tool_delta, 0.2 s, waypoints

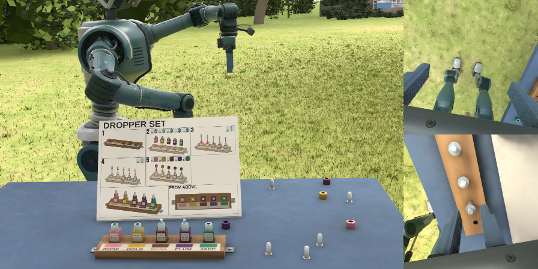R -75 528 1641, 0 100 0, -9 0 -100, 26. L 98 262 2006, 0 100 0, -8 0 -100, 110. Base. Camera 612, -1 25 97, 100 4 0

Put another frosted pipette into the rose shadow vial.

R499499509 L500500500 B500500500
